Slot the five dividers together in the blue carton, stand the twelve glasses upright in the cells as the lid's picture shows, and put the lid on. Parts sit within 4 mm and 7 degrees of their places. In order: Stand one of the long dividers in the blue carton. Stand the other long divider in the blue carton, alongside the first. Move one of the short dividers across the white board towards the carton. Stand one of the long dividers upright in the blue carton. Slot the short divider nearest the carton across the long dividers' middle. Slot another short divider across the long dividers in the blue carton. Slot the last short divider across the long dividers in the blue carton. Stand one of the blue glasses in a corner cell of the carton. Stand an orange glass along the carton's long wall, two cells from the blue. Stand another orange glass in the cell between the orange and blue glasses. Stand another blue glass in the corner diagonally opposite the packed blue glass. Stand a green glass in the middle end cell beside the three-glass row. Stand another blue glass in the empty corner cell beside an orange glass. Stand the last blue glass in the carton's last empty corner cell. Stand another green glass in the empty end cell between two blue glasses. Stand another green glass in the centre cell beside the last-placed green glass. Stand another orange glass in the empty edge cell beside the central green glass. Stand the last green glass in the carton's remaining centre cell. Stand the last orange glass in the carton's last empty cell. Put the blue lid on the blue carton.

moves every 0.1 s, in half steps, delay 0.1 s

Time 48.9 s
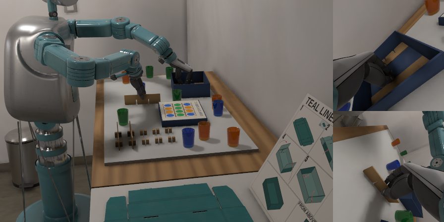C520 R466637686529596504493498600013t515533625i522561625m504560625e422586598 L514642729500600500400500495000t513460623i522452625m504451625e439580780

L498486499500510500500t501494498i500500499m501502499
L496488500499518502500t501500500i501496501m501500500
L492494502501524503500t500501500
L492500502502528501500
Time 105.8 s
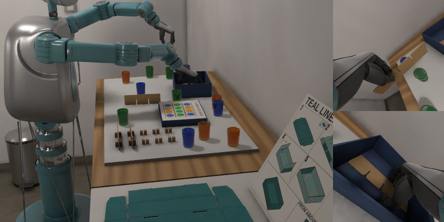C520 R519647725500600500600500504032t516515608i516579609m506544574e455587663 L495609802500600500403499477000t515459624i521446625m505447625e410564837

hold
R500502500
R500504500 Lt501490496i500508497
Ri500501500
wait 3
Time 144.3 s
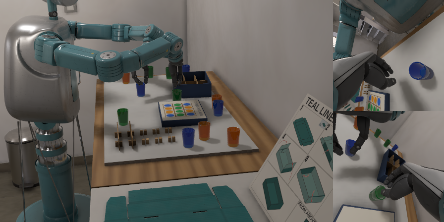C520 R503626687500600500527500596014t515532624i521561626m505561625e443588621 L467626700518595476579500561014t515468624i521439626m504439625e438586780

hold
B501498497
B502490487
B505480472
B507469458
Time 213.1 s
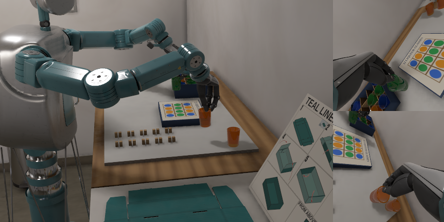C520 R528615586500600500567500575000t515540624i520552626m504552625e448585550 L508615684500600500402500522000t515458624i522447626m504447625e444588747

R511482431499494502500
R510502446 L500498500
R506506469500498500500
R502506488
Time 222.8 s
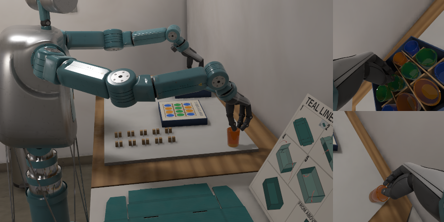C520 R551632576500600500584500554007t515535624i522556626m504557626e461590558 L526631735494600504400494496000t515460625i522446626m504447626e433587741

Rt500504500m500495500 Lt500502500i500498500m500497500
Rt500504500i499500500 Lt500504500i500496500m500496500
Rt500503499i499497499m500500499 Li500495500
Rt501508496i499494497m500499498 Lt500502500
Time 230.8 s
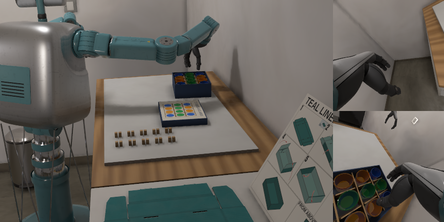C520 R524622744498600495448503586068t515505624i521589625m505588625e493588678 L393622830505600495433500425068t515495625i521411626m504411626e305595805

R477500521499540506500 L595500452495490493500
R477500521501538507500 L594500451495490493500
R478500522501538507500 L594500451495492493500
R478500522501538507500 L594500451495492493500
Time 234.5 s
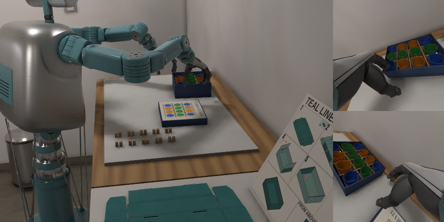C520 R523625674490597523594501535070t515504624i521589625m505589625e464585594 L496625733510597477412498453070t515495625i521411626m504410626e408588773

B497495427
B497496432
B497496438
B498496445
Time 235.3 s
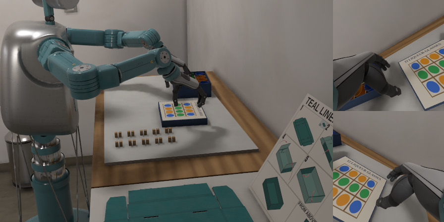C520 R511625618498597525600501502070t515504624i521589625m505589625e429585561 L505625682502597476401498484070t515495625i521411626m504410626e434588748

hold
hold
hold
hold
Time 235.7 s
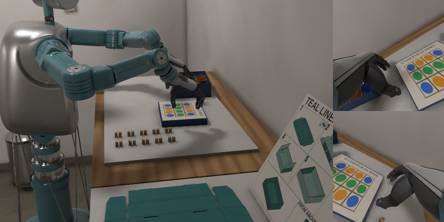C520 R510625616498597525600501502070t515504624i521589625m505589625e428585560 L505625681502597475401498485070t515495625i521411626m504410626e435588747

hold
hold
R500504500 L500504500
R499520497 L499520497e500500500
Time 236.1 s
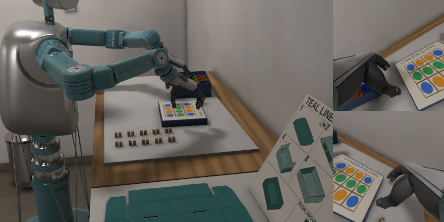C520 R510625616498597525600501502070t515504624i521589625m505589625e428585560 L505626680502597475401498485070t515495625i521411626m504410626e435588747

R498540495 L498540495e500500500
R497556494500502500500 L501554494e500500500
R497564496 L501562494e500508496
R497558501 L500558491500502500500e498518492
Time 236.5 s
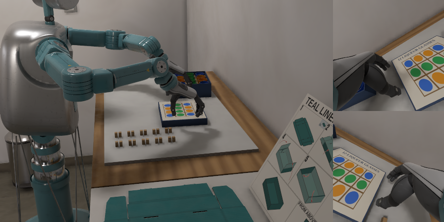C520 R510634615498597525600502501070t515504624i521589625m505589625e427586560 L505634679502597475401499485070t515495625i521411626m504410626e435588747

R499546506 L499546490e497522489
R500528509 L500526491
R500510509 L502510492
R500502509 L500502491
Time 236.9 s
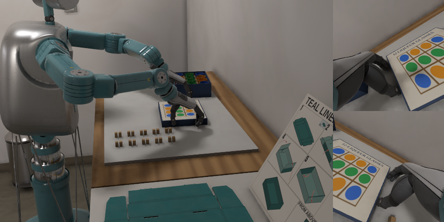C520 R510642616498597525600502501070t515504624i521589625m505589625e427588560 L505642677502597476401498486070t515495625i521411626m504410626e435592744

R500500509 L500500491t500499500i500502500m500501500
Lt501494500i500505500m500503500
Ri501500500 Lt502489500i501508500m500505499
Rt503499500 Lm500504499
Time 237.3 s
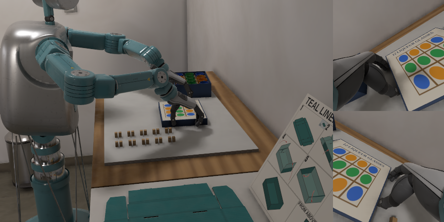C520 R510642617498597524600502500070t513505624i520589625m505589625e428589561 L505642677502597476401499486066t513493625i520412625m504412626e435592743

Rt503499501 Lt502495500i501504500m500501500
Rt504500501 Lt501501500i501501500m500498500
R500490504t504500501i502501500 L498488495t501505500i501498500
R500472504 L498470495t501505500m500498500
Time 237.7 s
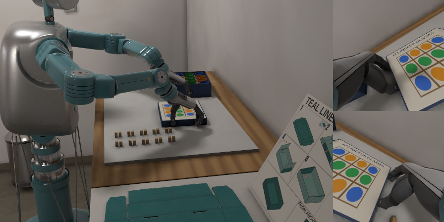C520 R509642617498597524600502501070t513504625i521589625m505589625e428589561 L505642677502597476401499486058t514488625i520415625m504413625e435591743

R499450506t505500500 L498450495t501505500i501498500m500498500
R500436509 L497436496t501504500i501498500
R503432515t505500500 L502430505t502504500
R505434528 L504434518t502504500e501462519
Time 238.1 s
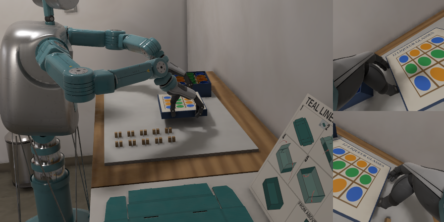C520 R510630618499597524600501500070t514504624i521589625m505589625e428587561 L505630678502597476401499485063t513491625i520413625m504412625e435586745

R509446546t505500500 L508446534i501498500e500466530
R513462562 L513462551e498472540
R513478571500502500500 L514480561e496484548
R514490574i501500501 L515490563t502503500e493494549
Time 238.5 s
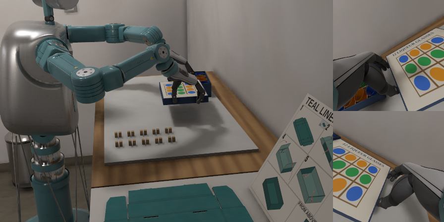C520 R512622628498597524600502500070t514504624i521589625m505589625e437590566 L508622688502597476401499486065t513492625i519413625m504412625e435580753

R515496575 L514496565e493500546
R517500576t505500501 L518500565498504499500e493502542
R517500576 L518500565
R516500578 L518500567
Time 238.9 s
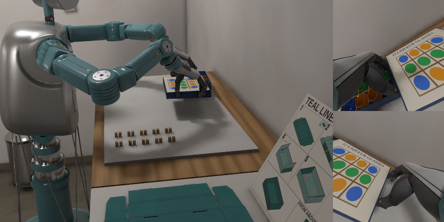C520 R516622643499597524600502499070t515504625i521589626m505589625e447594576 L512622703502597476401499487065t513493625i519412625m504412625e433580762

R514500577502502501500t503500500i500503500 L516500566
R514500577t501506500i500498500m500498500 L517500564500502500500
R515500575t501514499i499493500m500495500 L517498564
R515500575t502520499i500488500m500493500e536502559 L516498566
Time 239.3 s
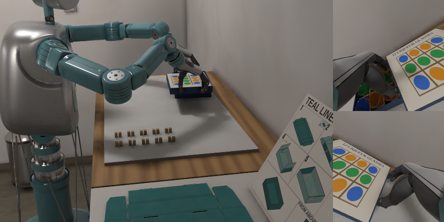C520 R519622658498597524600502499065t513508625i520589626m505587625e455597588 L515622717502597476401499487066t513493625i519412625m504412625e431582769

R513500576501502498500t503516499m500496500e533498560 L518500567500502500500
R514500577t502504500i501495500m499500500 L518500567
R514500577t501494500i501500499m500503500 L518500567498502499500
R515500575t501490500i501503499m500504500 L518500567
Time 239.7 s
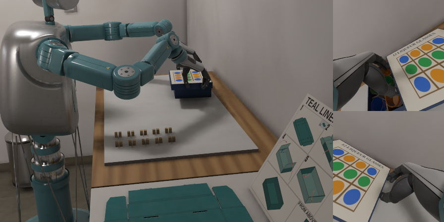C520 R522623670499597524600502497046t515521624i520581626m504584625e460597597 L518622730502597476401499488067t512494624i520412625m504412625e429582773

R514500577t501490500i501504499 L520500566499502502500
R515498575500500500500t501492500i501504500m500502500 L518500565
R514498570t501493500i501503500m500502500 L518500563500502500500
R512500564i501503500 L515498554
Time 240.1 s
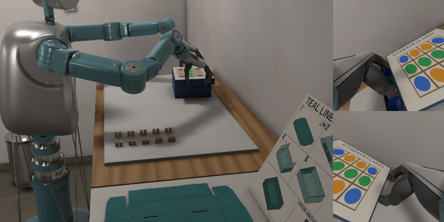C520 R525623687499597524600502497060t514511624i520585625m504587625e465596615 L523623746501597476401498489067t512494625i520412625m504412625e428583775

R508500548t501495500i501503500 L511498538
R502498524501500498500
R500498509
Rt502497500
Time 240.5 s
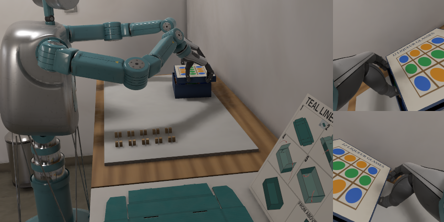C520 R527623692499597524600502496064t513509624i520586625m504588625e466596620 L524623752501597476401498489067t513494625i520412625m504412625e428583775

Ri501502500 L500500496
R499502506502498501500m500501500 L499500497
R499508513504498505500 L500502504502502505500
R497514521506498510500 L499502513504502509500
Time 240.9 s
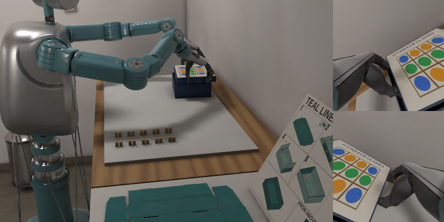C520 R527623693499597524600502497065t513508624i520587625m504589625e466596620 L524623752501597476401498489067t513494625i520412625m504412625e428583775

R493518526508500511500 L493502517506500510500
R489516528506500510500 L489504516504500509500
R486508524 L488502514503500506500
R488502518 L489500508
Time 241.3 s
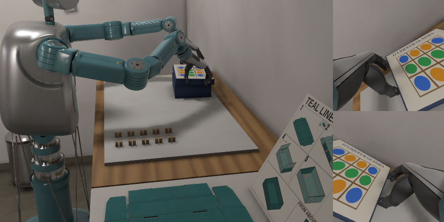C520 R525627698492596528599510497066t513507624i520587625m504589625e466597625 L522624757494598480401491489067t513494625i520412625m504411625e429581773

R488500514 L489500503
R489500512 L491500504e493496517
R492500510 L495504502498502499500e492498514
R495500509499498497500 L498506499497502498500
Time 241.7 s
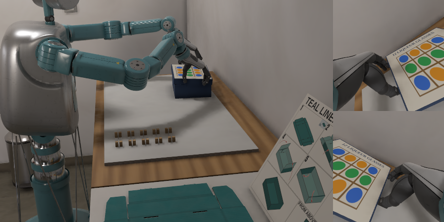C520 R523627699492596528599509496066t513508624i520588625m504589625e466598625 L521624758494598480401492489067t513494625i520411625m504411625e428581776

R495500509497498496500 L496508500496500495500
R498502508497498496500 L497508498496500495500
R498500508497498496500 L497508498496500495500
R494502506498500495500 L498506499
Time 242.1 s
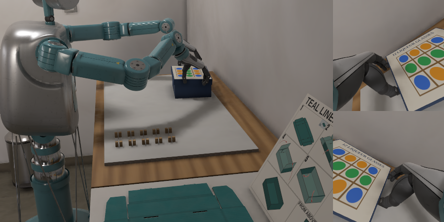C520 R523627699494596526600507497066t513507624i520587625m504589625e466598625 L520626759497597477401494489068t513494625i520411625m504411625e426583779

R493504508 L501506498497502496500
R496504507499498497500 L501508498496502495500
R499504506497498496500e502494501 L499510497
R499506506 L499512497497500498500
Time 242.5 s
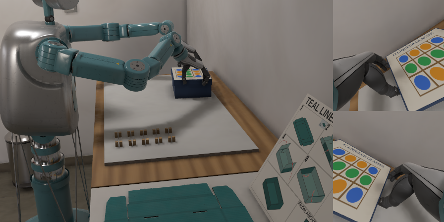C520 R523628699497597524600503497066t513508624i520588625m504589625e466598625 L520628759499597476401496490068t513494625i520411625m504411625e425585781

R497506505
hold
hold
hold
R499504506 L499506497
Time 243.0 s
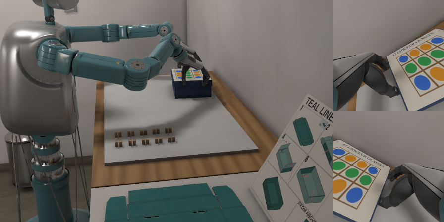C520 R523629699498597524600503496066t513507624i520588625m504589625e466598625 L520629759500597475401497489068t513494625i520411625m504411625e425586781

R499510506 L500512496
R499514506 L502514497
R498512503t503497500 L501512498501500498500m500499500
R498508499t503493501i501505501m500504501 L500506504t502505500i501496501m500495501
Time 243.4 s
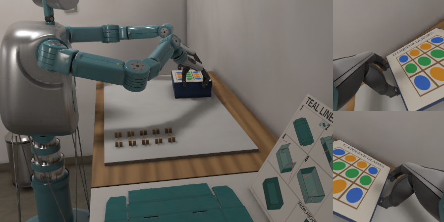C520 R523631699498597524600503497066t513507624i520588625m504589625e465599624 L520631759500597475401497489068t513495625i520411625m504411625e425587781

R498502492t503486501i501513501m500512501 L499500511t502512500i501490501m500488501
R497488480t502484500i501514500m500516501 L496486519t502514499i501488500m500484500
R495470472t502486498i501510499m500513500 L493472526t501513498i501488498
R491450475i501506498m500507499 L490452522m500493499
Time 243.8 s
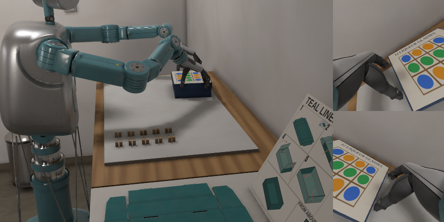C520 R522630696498597524600503497094t515493624i521601626m504602626e465599622 L520630762500597475401498489092t515506624i521400626m504398626e424587782

R488438480t500496499 L486438513i500495499
R486432483 L486430508
R485434485i500503499 L485434506
R486442488 L488442505
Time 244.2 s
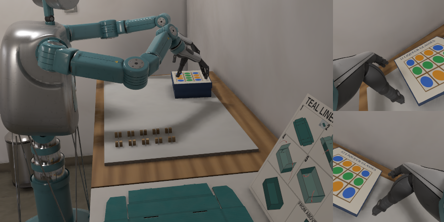C520 R519615692498597524600503497096t515487623i521603625m504606625e466593618 L517615764500597475401498489096t515512623i521395625m504394625e422580786

R490456490e504472493 L491454504e494472506
R494474494 L495476502
hold
L500500500
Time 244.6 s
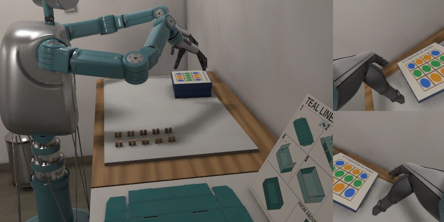C520 R518609690498597524600503497096t515487623i521606624m504606625e467590617 L515609765500597475401498489096t515512623i521396625m504394625e421577787

hold
hold
hold
hold
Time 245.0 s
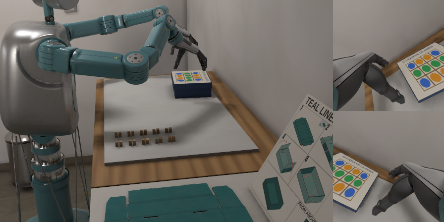C520 R518609690498597524600503497096t515487623i521606624m504606625e467590617 L515609765500597475401498489096t515512623i521396625m504394625e421577787

hold
hold
hold
hold
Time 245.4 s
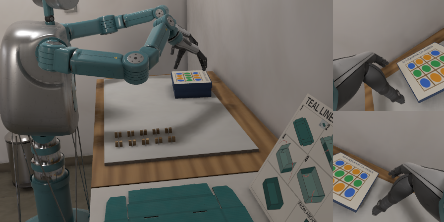C520 R518609690498597524600503497096t515487623i521606624m504606625e467590617 L515609765500597475401498489096t515512623i521396625m504394625e421577787

hold
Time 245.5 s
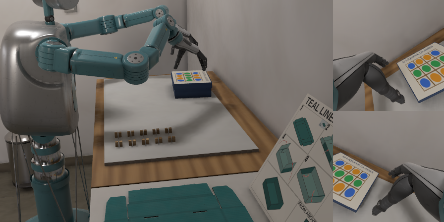C520 R518609690498597524600503497096t515487623i521606624m504606625e467590617 L515609765500597475401498489096t515512623i521396625m504394625e421577787

hold
hold
hold
hold
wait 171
done
